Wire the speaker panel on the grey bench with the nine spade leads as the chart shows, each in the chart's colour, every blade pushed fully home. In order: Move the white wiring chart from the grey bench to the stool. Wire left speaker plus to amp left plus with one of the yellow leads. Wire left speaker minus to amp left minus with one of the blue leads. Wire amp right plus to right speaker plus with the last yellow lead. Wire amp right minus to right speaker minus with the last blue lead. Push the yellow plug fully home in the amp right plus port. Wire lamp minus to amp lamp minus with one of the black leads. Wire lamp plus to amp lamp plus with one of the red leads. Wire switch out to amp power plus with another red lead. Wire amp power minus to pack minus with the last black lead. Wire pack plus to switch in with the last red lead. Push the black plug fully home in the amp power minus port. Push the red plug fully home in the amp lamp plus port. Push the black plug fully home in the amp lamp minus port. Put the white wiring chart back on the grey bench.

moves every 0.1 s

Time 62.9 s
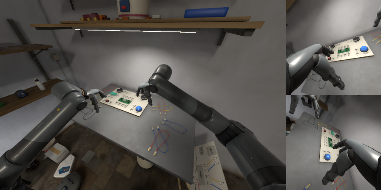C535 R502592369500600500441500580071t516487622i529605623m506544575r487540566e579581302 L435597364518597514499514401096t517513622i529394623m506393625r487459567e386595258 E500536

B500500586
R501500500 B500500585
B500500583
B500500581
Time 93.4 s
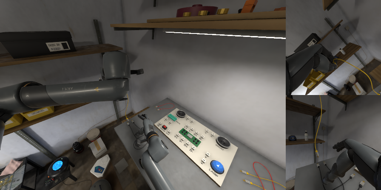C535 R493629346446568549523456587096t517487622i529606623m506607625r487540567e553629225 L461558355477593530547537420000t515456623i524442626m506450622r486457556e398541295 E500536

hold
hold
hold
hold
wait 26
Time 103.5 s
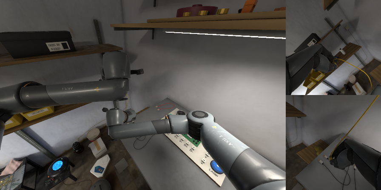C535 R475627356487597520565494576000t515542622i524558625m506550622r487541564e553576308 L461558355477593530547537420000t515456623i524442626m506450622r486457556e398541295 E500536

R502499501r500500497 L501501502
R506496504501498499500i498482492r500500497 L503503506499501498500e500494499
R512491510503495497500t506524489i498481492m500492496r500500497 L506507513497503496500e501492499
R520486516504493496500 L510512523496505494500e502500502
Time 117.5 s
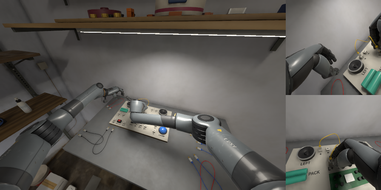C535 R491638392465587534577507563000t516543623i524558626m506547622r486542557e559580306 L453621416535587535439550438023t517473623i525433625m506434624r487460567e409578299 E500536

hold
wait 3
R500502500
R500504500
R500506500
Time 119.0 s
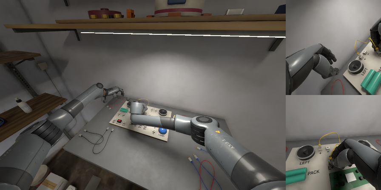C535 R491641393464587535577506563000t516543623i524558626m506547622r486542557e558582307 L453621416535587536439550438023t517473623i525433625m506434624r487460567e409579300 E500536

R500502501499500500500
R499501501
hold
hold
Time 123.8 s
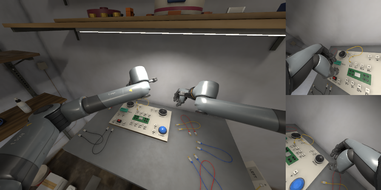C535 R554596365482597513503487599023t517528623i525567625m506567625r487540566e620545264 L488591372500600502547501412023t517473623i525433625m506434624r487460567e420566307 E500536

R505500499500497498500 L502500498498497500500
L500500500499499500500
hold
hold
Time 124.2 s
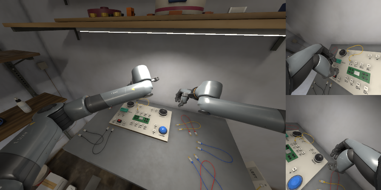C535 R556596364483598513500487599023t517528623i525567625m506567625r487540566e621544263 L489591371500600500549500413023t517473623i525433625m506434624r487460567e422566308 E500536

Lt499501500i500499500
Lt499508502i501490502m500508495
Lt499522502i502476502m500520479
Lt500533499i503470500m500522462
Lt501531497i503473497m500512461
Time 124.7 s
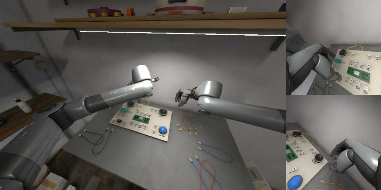C535 R556596364483598513500487599023t517528623i525567625m506567625r487540566e621544263 L489591371500600500549500413052t516499625i528405627m506456594r487460567e422566308 E500536

Lm500501475
Lm500500489
Lt500503499m500500496
Lm500501498
hold
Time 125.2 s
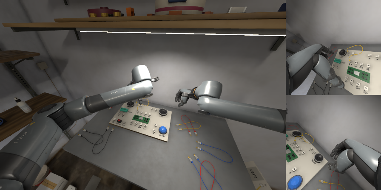C535 R556596364483598513500487599023t517528623i525567625m506567625r487540566e621544263 L489591371500600500549500413070t517512622i529395624m506456576r487460567e422566308 E500536

hold
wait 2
Re501506500
Re502516500
Re503523499
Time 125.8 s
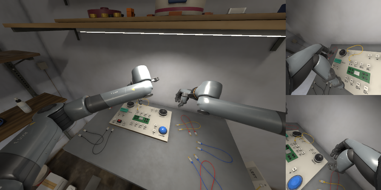C535 R556596364483598513500487599023t517528623i525567625m506567625r487540566e622548263 L489592371500600500549500413070t517513622i529395624m506456575r487460567e422566308 E500536

Re502526500
Re500528501 Le500500500
Re498531502
R499500500e497534501
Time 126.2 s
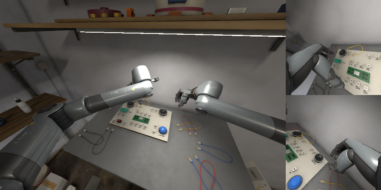C535 R556596364483598513500487599023t517528623i525567625m506567625r487540566e622560263 L489592371500600500549500413070t517513622i529395624m506456575r487460567e422566308 E500536

Re494538502
Re491540503
R500500500e488541503
Re484542504
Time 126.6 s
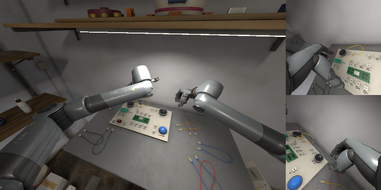C535 R556596364483598513500487599023t517528623i525567625m506567625r487540566e618576264 L489592371500600500549500413070t517513622i529395624m506456575r487460567e422566308 E500536

Re479543505
Re478539505
hold
Re494507502
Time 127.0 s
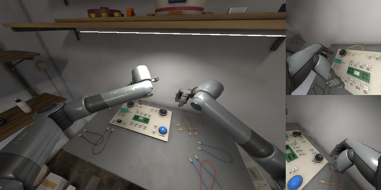C535 R556596364483598513500487599023t517528623i525567625m506567625r487540566e611591265 L489592371500600500549500413070t517513622i529395624m506456575r487460567e422566308 E500536

R500499500
hold
hold
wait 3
B500500499
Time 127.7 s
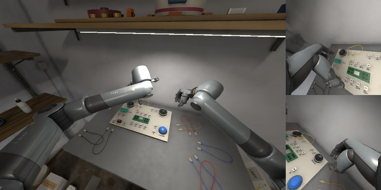C535 R556597364483598513500487599023t517528623i525567625m506567625r487540566e610592266 L489592371500600500549500413070t517513622i529395624m506456575r487460567e422566308 E500536

B498500492
B496500480
L501499499 B493500466
R503499498 L503499498 B490500454
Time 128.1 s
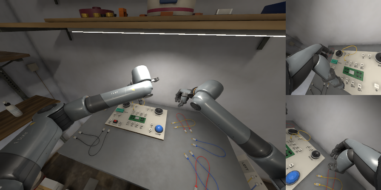C535 R556597364483598513500487599023t517528623i525567625m506567625r487540566e610592268 L489592371500600500549500413070t517513622i529395624m506456575r487460567e421566306 E500536

B488501444
L502499498 B486501436
B485501430
R500500499 L500500500 B484501425
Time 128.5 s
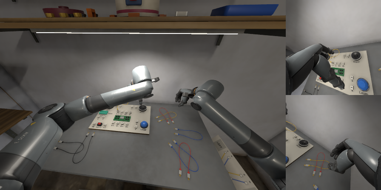C535 R556597364483598513500487599023t517528623i525567625m506567625r487540566e610592265 L489592371500600500549500413070t517513622i529395624m506456575r487460567e422566308 E500536

B483501422
B482501422
B483501423
B484501426
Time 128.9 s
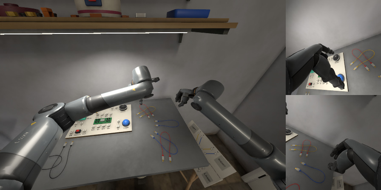C535 R556597364483598513500487599023t517528623i525567625m506567625r487540566e608592269 L489592371500600500549500413070t517513622i529395624m506456575r487460567e420566307 E500536

B485501432
B487501441
B489501450
L498500500 B491501461
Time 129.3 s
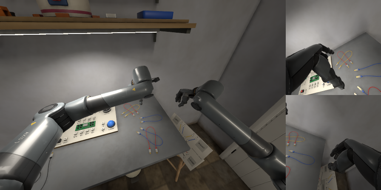C535 R556597364483598513500487599023t517528623i525567625m506567625r487540566e609592268 L489592371500600500549500413071t517513622i529395624m506456575r487460567e421566307 E500536

R498500501 B494501473
B497500485
R497500502 L497501501
hold
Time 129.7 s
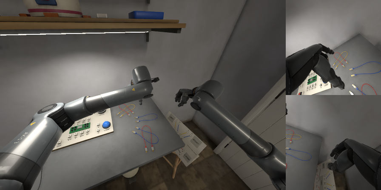C535 R556597364483598513500487599023t517528623i525567625m506567625r487540566e610592266 L489592371500600500549500413071t517513622i529395624m506456575r487460567e422566308 E500536

hold
R500500499
L501499499
hold
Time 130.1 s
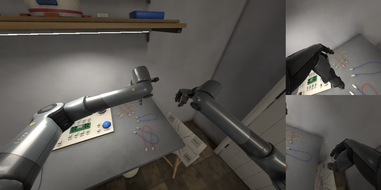C535 R556597364483598513500487599023t517528623i525567625m506567625r487540566e610592266 L489592371500600500549500413071t517513622i529395624m506456575r487460567e422566308 E500536

hold
hold
hold
hold
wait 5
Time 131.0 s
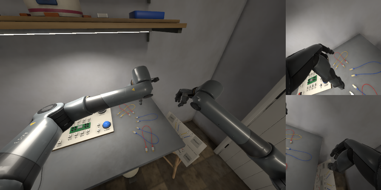C535 R556597364483598513500487599023t517528623i525567625m506567625r487540566e610592266 L489592371500600500549500413071t517513622i529395624m506456575r487460567e422566308 E500536

hold
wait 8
L499507501t500490502i500503501
L498515503t500484501i499509501
L497527505t500483496i499511501
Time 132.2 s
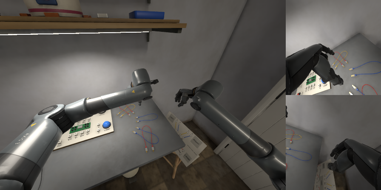C535 R556597364483598513500487599023t517528623i525567625m506567625r487540566e610592266 L488596372500600500549500413055t517500623i528402625m506456575r487460567e422567307 E500536

L495538507t500487492i499512499
L494549509t500488485i499511493
L494555510t500489488i499512487e498518494
L494557510t500490493i499511486e499517494
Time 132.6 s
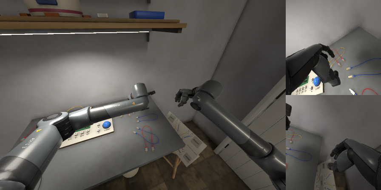C535 R556597364483598513500487599023t517528623i525567625m506567625r487540566e610592266 L486618376500600500549500413030t517484609i527419615m506456575r487460567e421575305 E500536

L494555510t500490498i499510491
L495551508t500495499i499510496
L496546505t500497500i499509499
L497537502t500499500
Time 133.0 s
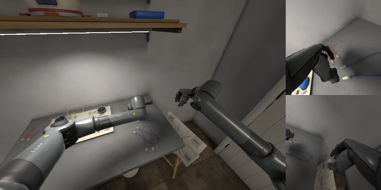C535 R556597364483598513500487599023t517528623i525567625m506567625r487540566e610592266 L484637379500600499549500413018t517477608i526430609m506456575r487460567e423583303 E500536

L499527501i500504500
L499518500t500499500e502504498
L500512500t500498500
L500505500t500499499i500502499m500500499
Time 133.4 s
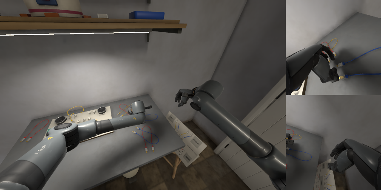C535 R556597364483598513500487599023t517528623i525567625m506567625r487540566e610592265 L484647380500600500549500413014t517475608i526434609m506456575r487460567e424586302 E500536

L501502499500501500500t500496498i499505498m500500497r500500498
Lt500500499i500501500m500500499r500500501
Lt500499501i500498501m500500501r500500501
Lr500500501
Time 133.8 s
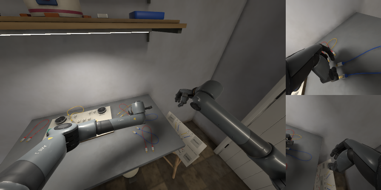C535 R556597364483598513500487599023t517528623i525567625m506567625r487540566e610592265 L484647379500600500548500412012t517474607i526436609m506456574r487460567e424586301 E500536

hold
hold
L501502501
L502503502
L503504502
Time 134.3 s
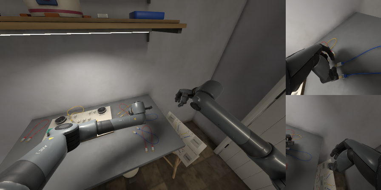C535 R556597364483598513500487599023t517528623i525567625m506567625r487540566e610592265 L485647380500600500548500412012t517473608i526434609m506456575r487460567e425586302 E500536

L503504501
L504504501
L504504501
L503504502
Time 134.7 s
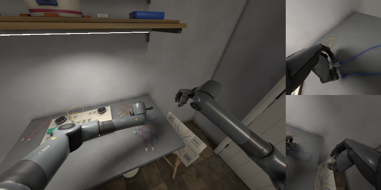C535 R556597364483598513500487599023t517528623i525567625m506567625r487540566e610592265 L486649380500600500548500412012t517473608i526434609m506456575r487460567e427587302 E500536

L503505502
L502505501
L501504500
L500504499
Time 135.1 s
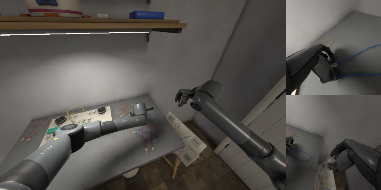C535 R556597364483598513500487599023t517528623i525567625m506567625r487540566e610592265 L487651381500600500548500412012t517473608i526434609m506456575r487460567e429588302 E500536

L499505499
L499505500
L500500500
Lt500501500
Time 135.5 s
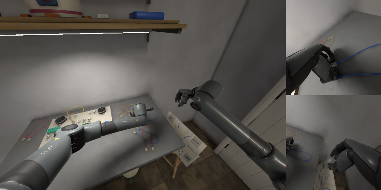C535 R556597364483598513500487599023t517528623i525567625m506567625r487540566e610592266 L487652381500600500548500412011t517473608i526434609m506456575r487460567e429588302 E500536

hold
hold
hold
hold
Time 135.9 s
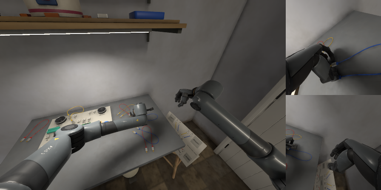C535 R556597364483598513500487599023t517528623i525567625m506567625r487540566e610592266 L487652381500600500548500412012t517474608i526434609m506456575r487460567e429588302 E500536

hold
L499500500t500495500i500504500
Li500505500
Li500505500
Lt500498500i500505500
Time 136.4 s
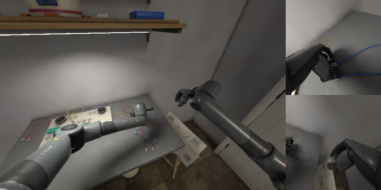C535 R556597364483598513500487599023t517528623i525567625m506567625r487540566e610592266 L487652381500600500548500412006t517470608i525438609m506456575r487460567e429588302 E500536

Li500505500
Lt500498500i500505500
Lt500497500i500505500
Lt500496500i500505500
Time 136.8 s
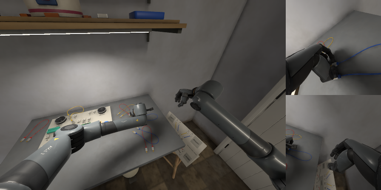C535 R556597364483598513500487599023t517528623i525567625m506567625r487540566e610592265 L487652381500600500548500412001t517468608i525444610m506456575r487460567e428588302 E500536

Lt500500499i500501499
Lt501498498i500503497m500500498r500500498
L500502500t501497498m500500497r500500497
Lt501495498i500504498m500500497r500500497
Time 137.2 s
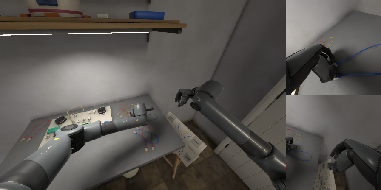C535 R556597364483598513500487599023t517528623i525567625m506567625r487540566e610592266 L487652381500600500548500412001t517468607i525445608m506456573r487460565e429588302 E500536

Lm500500497r500500497
L500501500m500500497r500500497
Lm500500497r500500497
Lm500500497r500500497
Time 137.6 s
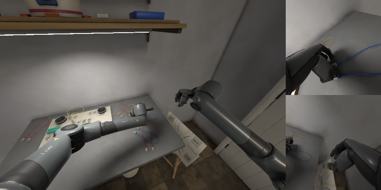C535 R556597364483598513500487599023t517528623i525567625m506567625r487540566e610592266 L487652381500600500548500412001t517468607i525445609m506456569r487460561e429588302 E500536

hold
Lm500500497r500499498
hold
Rt500496500i500503500m500503500 L500500500
L500498500
